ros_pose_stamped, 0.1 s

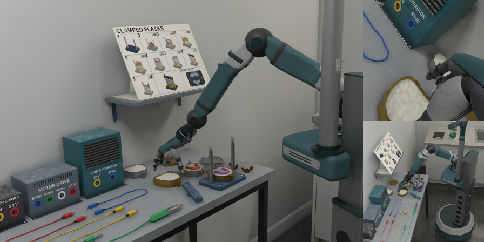R 470 476 56, -2 3 -100, 71 71 1, 72, tips 15 -12 123, 16 106 123, 6 44 74. Base. Camera -972 971 615, 91 -35 -23, -37 -93 -4
pose: {position: {x: 0.4699, y: 0.4764, z: 0.0558}, orientation: {x: -0.382, y: -0.924, z: -0.012, w: 0.014}}
gripper: {position: 0.0715}
thumb: {thumb_x: 0.0147, thumb_y: -0.0119, thumb_z: 0.1231}
index: {index_x: 0.0156, index_y: 0.1056, index_z: 0.1234}
middle: {middle_x: 0.0061, middle_y: 0.0437, middle_z: 0.0742}
base: {forward: 0.0000, left: 0.0000, turn_left: 0.000}

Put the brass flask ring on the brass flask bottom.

pose: {position: {x: 0.4700, y: 0.4761, z: 0.0491}, orientation: {x: -0.381, y: -0.924, z: -0.012, w: 0.014}}
gripper: {position: 0.0721}
thumb: {thumb_x: 0.0156, thumb_y: -0.0121, thumb_z: 0.1227}
index: {index_x: 0.0155, index_y: 0.1057, index_z: 0.1234}
middle: {middle_x: 0.0062, middle_y: 0.0437, middle_z: 0.0743}
base: {forward: 0.0002, left: 0.0000, turn_left: 0.000}
